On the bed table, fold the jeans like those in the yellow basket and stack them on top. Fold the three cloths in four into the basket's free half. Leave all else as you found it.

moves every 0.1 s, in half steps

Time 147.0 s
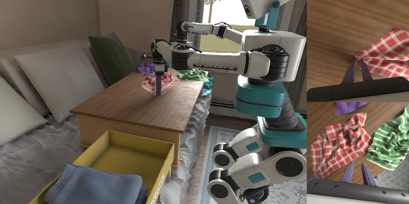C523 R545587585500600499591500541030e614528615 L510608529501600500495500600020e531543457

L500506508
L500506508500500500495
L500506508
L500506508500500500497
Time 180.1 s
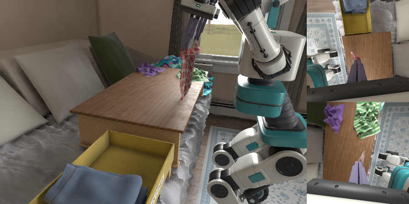C523 R561535553476597509592526470002e619497604 L534534471476597508408474530002e554492394

hold
hold
hold
hold
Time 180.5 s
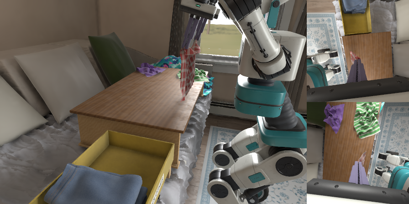C523 R561535553476597509592526470002e619497604 L534534471476597508408474530002e554492394

hold
hold
hold
hold
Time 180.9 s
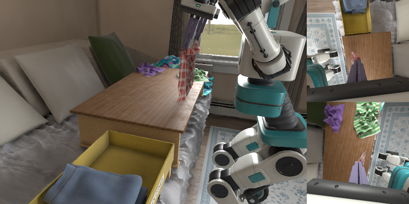C523 R561535553476597509592526470002e619497604 L534534471476597508408474530002e554492394

hold
hold
hold
hold
hold
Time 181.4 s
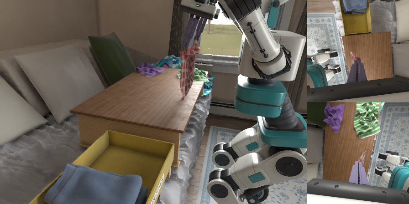C523 R561535553476597509592526470002e619497604 L534534471476597508408474530002e554492394

hold
hold
hold
hold
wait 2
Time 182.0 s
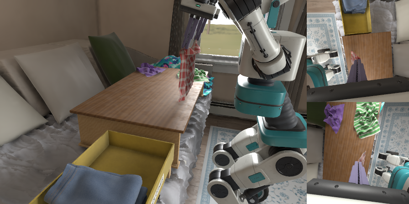C523 R561535553476597509592526470002e619497604 L534534471476597508408474530002e554492394

hold
hold
R489516506498500498500 L487518502500500498500
R475532512497500495500 L475534505499500496500
R469538513497500493500 L468542508497500493500
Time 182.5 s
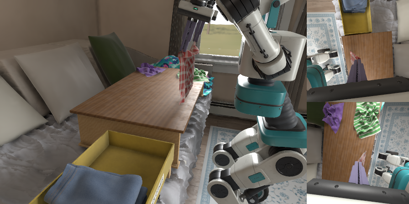C523 R558539554478597508592523470002e617499604 L532538471477597507408476530002e553494395

R469538513497500493500 L468542508497500493500
R467538512497500495500 L466540508499500494500
R463540513497500495500 L464542509499500494500
R461542513497498493500 L463544513497500493500
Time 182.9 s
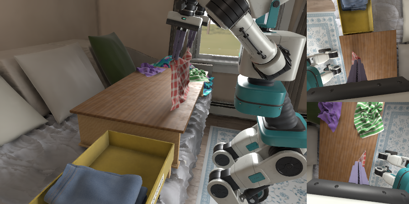C523 R551547557483598505593518469002e612503605 L524548473483598506407482531002e548498397

R459544513497500493500 L461544513497500493500
R457546514499500496500 L457546514499500496500
R452546516499500496500 L452548516499500496500e480514521
R452548516499500496500 L452548516499500496500
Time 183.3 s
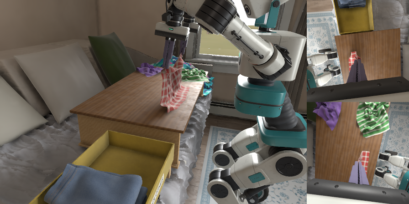C523 R541558560488599504594512469002e606508604 L514558477488599504406487531002e542502402

R450550517499500496500 L450548517499500496500
R450550517499500496500e470518486 L450548517499500494500
R450548515497500495500 L450548515499500496500
R452544516499500496500 L452546516499500496500
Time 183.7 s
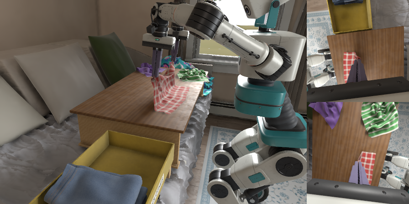C523 R530569564493600502595508469002e599513601 L503569480492600502405492531002e537507409

R454544516499500496500 L454544516499500496500
R455544514499500496500 L455544514499500496500
R457542514 L457542514e483518536
R459540513500500498500 L459540515500500498500e488516532
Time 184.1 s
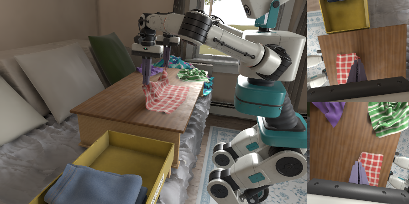C523 R520578567496600501595504469002e591518597 L493579484496600501405496531002e533512417

R461540513498500498500 L459540513500500498500
R459540513 L459540513498500498500
R459538513500500498500 L461538513
R463536513500500498500 L463536513500500500500
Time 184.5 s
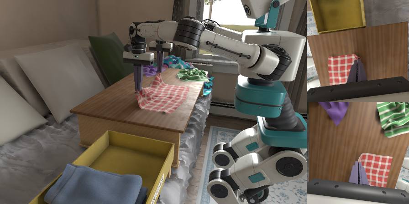C523 R511587570499600500595501469002e584523591 L484587487499600500405499531002e530518426

R465534512 L465534512500500498500
R478520508500500500500 L478520508
L493506503
hold
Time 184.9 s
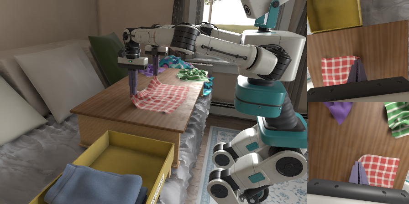C523 R507592571500600500595500469002e580526587 L480592488500600500405500531002e528522431

R500500500
hold
hold
hold
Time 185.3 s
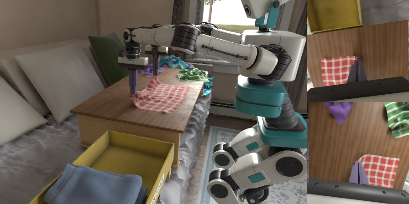C523 R507592571500600500595500469002e580526587 L480592488499600500405499531002e529522430

R517488497 L511488496500498502500
R533476498500500502500 L524474492
R539470499501500504500 L530470489502500502500
R539478497 L530476489502500502500
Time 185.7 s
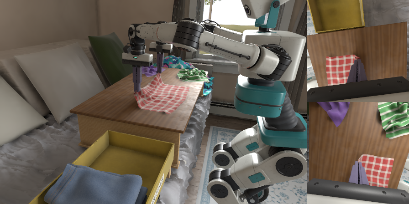C523 R513587571497600501595503469002e586523593 L485587486497600501405497531002e530518425

R540484493500500500500 L530484489500500502500
R540486493500500502500 L532486490500500502500e509480471
R540490493 L535490488500500502500e509482471
R543494490500500500500 L535494488500500502500e510488469
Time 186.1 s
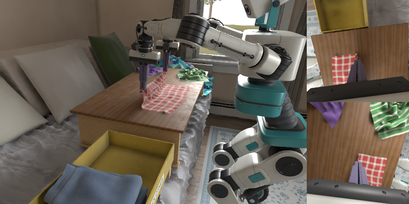C523 R522585569495600501595505469002e593521600 L492584484495600501405495531002e532514418

R543500490 L535500488e507494473
R543502490 L537504489500500498500e506496477
R543508488499500496500 L537508487499500496500
R543512486 L539510485499500496500
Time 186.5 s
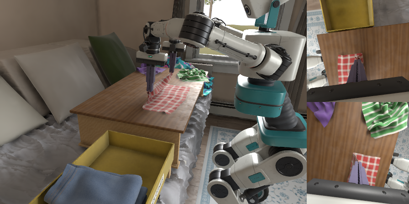C523 R532586567496600501595504469002e598521604 L500586481496600501405496531002e533513413

R545516486499500496500e520498514 L541514487499500496500
R547520486 L543520488
R548524484498500498500 L543524486499500496500
R548528484499500496500 L543528486
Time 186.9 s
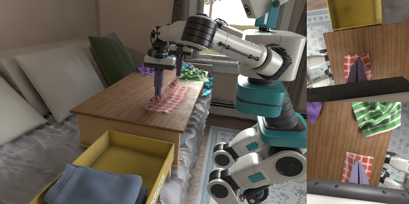C523 R542590563498600501595502469002e603521608 L510590478498600500405498531002e534514408

R548532484499500496500 L545532486499500496500
R547532486499500496500 L543532486
R530520491 L526520491e504500489
L509508496500500498500
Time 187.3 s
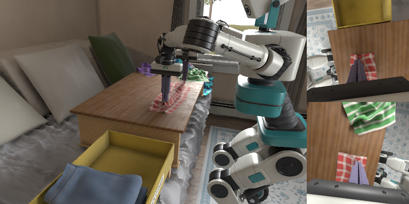C523 R550596561500600500595500469002e606524610 L517595476499600500405499531002e535516404

L500500500
hold
R500500500
hold
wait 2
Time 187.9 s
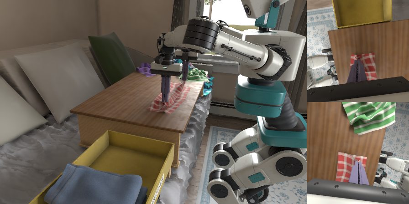C523 R550596561500600500595500469002e606524610 L517595476500600500405500531002e535516404

R500514502 L500514500
R500528502 L500528498
R500532502 L500532498
R500526502 L498526498
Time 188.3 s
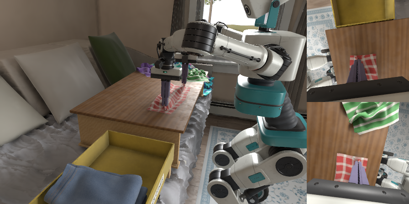C523 R550601561500600500595500469002e606526611 L517601476500600500405500531002e534518404

R500518502 L500520498
R500512500498498500512 L500512500500500500512
R500506500 L500506500
R500502500500500502500
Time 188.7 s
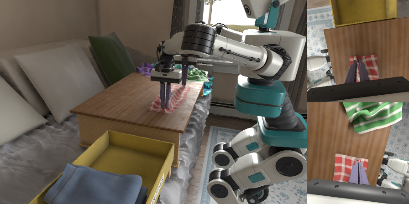C523 R550603562500600499595500470002e606527611 L517603475500600500405500531014e534519404

hold
hold
hold
R500500500500500500513 L500500500500500500513
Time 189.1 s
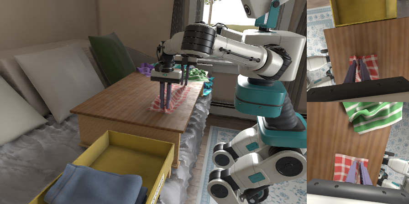C523 R550603561500600499595500469024e606527611 L517603475500600500405500531024e534519404

hold
R500500500500500500514 L500500500500500500514
R500498500 L500498500
R500498500500500500514 L500498500500500500514
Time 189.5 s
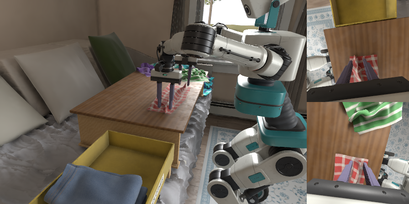C523 R550603561500600499595500469051e606527611 L517603475500600500405500531051e534519404

hold
R500498500 L500498500
hold
hold
hold
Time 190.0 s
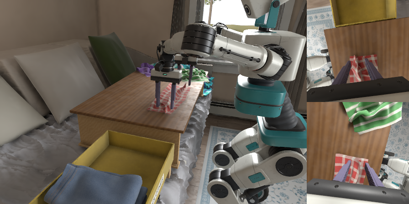C523 R550603561500600499595500469055e606527611 L517603475500600500405500531055e534519404

R500478500 L500476500
R500454500500500498500e499474494 L500454500
R500448500 L500448500502500500500
R502454502502502498500 L500456500502502500500
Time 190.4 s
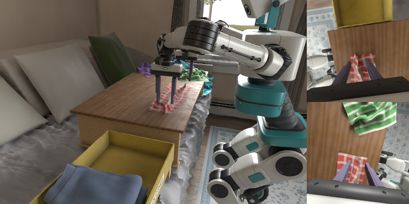C523 R550595561500600500595500470055e607523610 L517595475500600500405500531055e535516403

R504456511 L500460502500512500500
R508458520500500500500 L501464506500522500500
R513460537 L502466513500526500500
R519462550 L503468517500528500500e501482518
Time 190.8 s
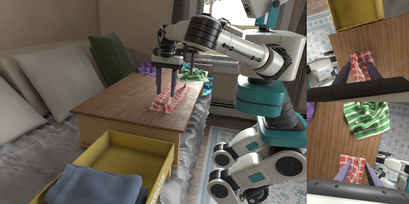C523 R552586566500600500595500469055e611521612 L517587477500600501410499544055e536514404

R522464565 L504472521498528500500
R526470568 L504478521498524500500
R517482542 L501488514500514500500
R506494513
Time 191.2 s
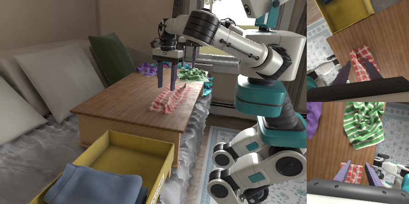C523 R556579579500600500595500469055e621521616 L518582481500600500419500558055e535511408

hold
hold
L505500529500516500505
L505502558500532500510
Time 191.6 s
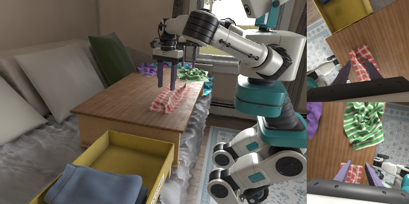C523 R556579579500600500595500469055e621521616 L518582483500600500422500563055e535511410

L506504566500536500500
L507504562500536500515
L507506558500536500500
L506508556502536500505e494502552
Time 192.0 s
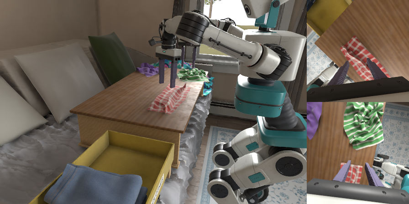C523 R556579579500600500595500469055e621521616 L520583497500600499442501582070e532512424

L504508554502536500500
L505508550502536500505
L506510546500536500500
L504512542500536500505
